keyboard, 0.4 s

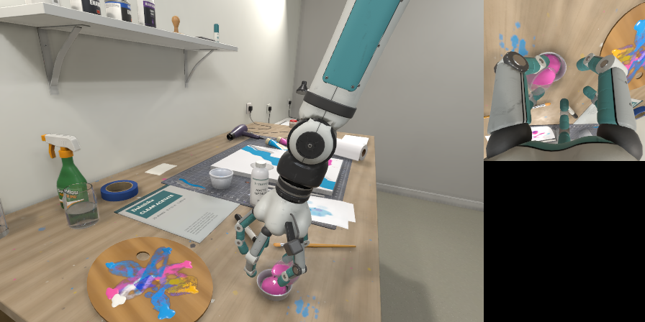R 60 339 407, -22 97 8, -54 -19 82, 78, tips 0 -50 147, 42 -14 147, 26 36 146, -27 37 147, -46 -12 147. Camera 407, 1 33 94, 100 -4 0

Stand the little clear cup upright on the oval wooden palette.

> a12 r12 s6 i4 q1 j13 x1
